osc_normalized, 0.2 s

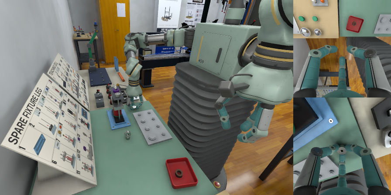R 412 -183 17, 0 0 -100, -87 -49 0, 19, tips 0 -18 146, 14 9 146, -15 9 146. L 339 355 290, -1 0 -100, 49 -87 0, 29, tips 0 23 146, 20 -11 146, -20 -11 146. Base. Camera 630 490 505, -35 -79 -51, -92 38 4

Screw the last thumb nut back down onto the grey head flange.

[-0.001, 0.000, 0.063, 0.000, 0.000, 0.000, 0.95, 0.000, 0.000, 0.000, 0.000, 0.000, 0.000, 0.000, 0.000, 0.000, 0.000, 0.000, 0.000, 0.000, 0.000, 0.000, 0.59, 0.000, 0.000, 0.000, 0.000, 0.000, 0.000, 0.000, 0.000, 0.000, 0.000, 0.000, 0.000]
